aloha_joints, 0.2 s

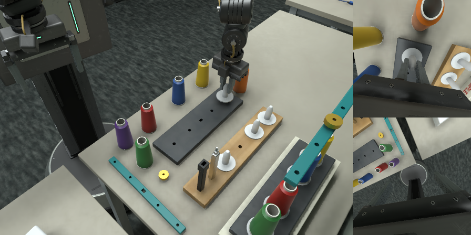R joints 130 12 -86 114 -84 40 -164, 382 -60 332, 0 0 -100, 0 -100 0, 110. L joints 119 60 -131 114 -71 6 63, 439 444 79, 0 1 -100, 97 23 0, 19. Torso joints 630. Base. Camera 924 -100 715, -55 38 -75, 57 82 0
[2.077, 1.053, -2.287, 1.992, -1.239, 0.108, 1.096, 0.18, 2.267, 0.205, -1.499, 1.985, -1.460, 0.707, -2.866, 1.00, 0.630, 0.000, 0.000, 0.000]

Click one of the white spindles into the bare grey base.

[2.063, 1.053, -2.287, 1.988, -1.229, 0.098, 1.094, 0.08, 2.267, 0.205, -1.499, 1.985, -1.460, 0.707, -2.866, 1.00, 0.630, 0.000, 0.000, 0.000]
